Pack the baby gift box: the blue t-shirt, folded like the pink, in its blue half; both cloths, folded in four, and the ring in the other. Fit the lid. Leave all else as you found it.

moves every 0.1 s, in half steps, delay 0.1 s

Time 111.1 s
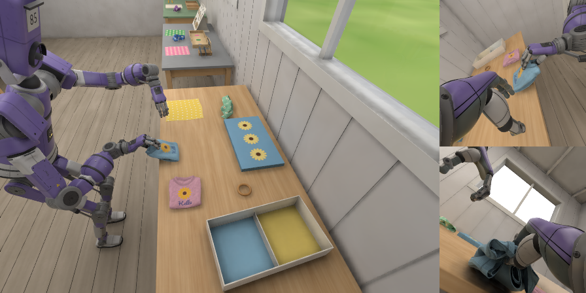C544 R431689447584551516550414510004t516531626i522550625m508550627r487548622e356686364 L426671497500600500450500586066t515494624i521413626m504413625r488412622e351649538

R519478504497500521500 L499482506500486500500
R519478504497500521500 L499482504498486500500
R519478504495500521500 L499482504498486500500
R519478504495500521500 L499484504500486500500
R521478503495500521500e536488515 L501484504500486500500
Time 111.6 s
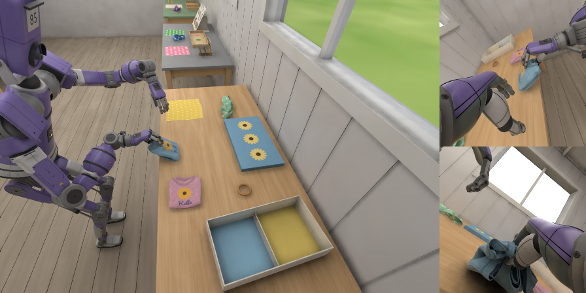C544 R435684448573567514566426513004t516531626i522550625m508550627r487548622e361685367 L426666498500600499439501579066t515494624i521413626m504413625r488412622e350647540

R521478505495498521500 L501484504500486500500
R523478505495498521500 L499484504500486502500
R521480505495498521500 L499484504500488500500
R523480503495500521500 L499484504500488500500
R523480505495498521500 L499486504500486500500
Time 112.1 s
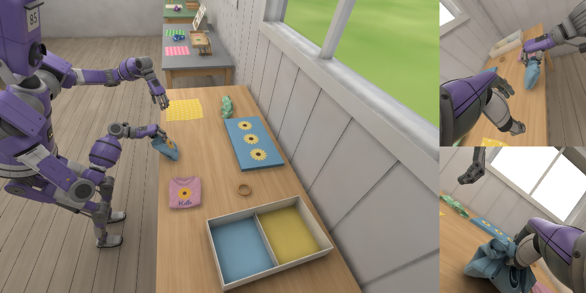C544 R441679449559580512578440517004t516531626i522550625m508550627r487548622e370682372 L426662499500600500429500571066t515494624i521413626m504413625r488412622e349646541

R523478505495498521500 L501486504500486500500
R521476503495500521500 L501486504500486500500
R521474503495500521500 L500486502500486500500
R519470504495498521500 L500488502500486500500
R517462504495496521500e546466524 L500488502500486500500
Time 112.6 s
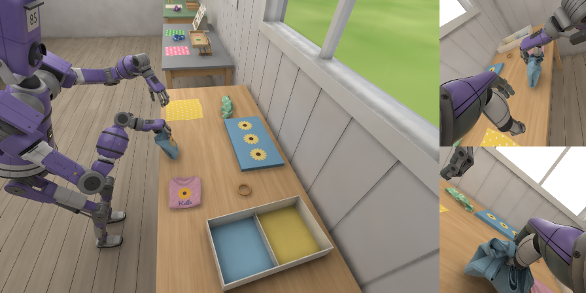C544 R445674450542590508588457520004t516531626i522550625m508550627r487548622e380677379 L426658500500600500421500561066t515494624i521413626m504413625r488412622e348644542

R512456502496496519500e553454517 L498490502500486500500
R512448502496496519500e558444511 L500490502500486500500
R510446501496498517500e556440509 L500492502500486500500
R508448501496498515500e549440508 L500494500500488500500
R504454501496496513500e538450509 L498494500500490500500
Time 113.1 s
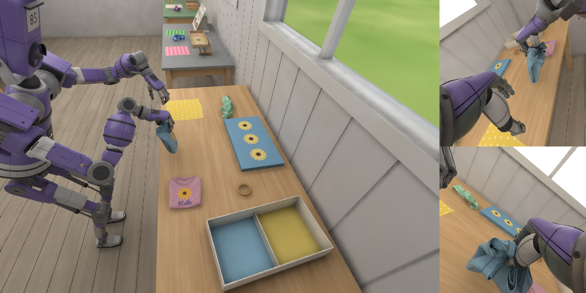C544 R448662451526596505593473524004t516531626i522550625m508550627r487548622e393665383 L426655501500600500414500550066t515494624i521413626m504413625r488412622e348643543

R504460501497496510500e531456506 L498496500500490500500
R504464501497498510500e531456502 L500496500500492500500
R504470499499500508500e523464503 L500498500500494500500
R502476500499500506500 L500498500500494500500
R500480500499498504500 L500498500
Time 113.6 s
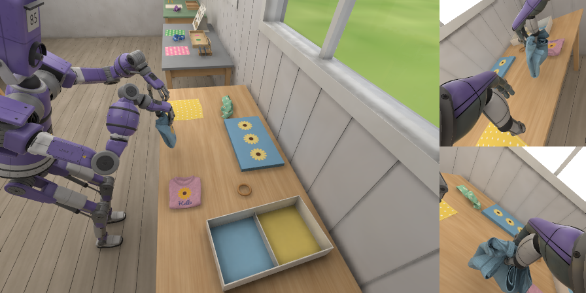C544 R449652451516599503595483527004t517531626i522550625m508550627r487548622e402653384 L426654501500600500410500543066t515494624i521413626m504413625r488412622e348643543

R500486500499498504500e510480499 L500498500500498500500
Re507484495 L500498500500498500500
R502498500 L500500500
hold
hold
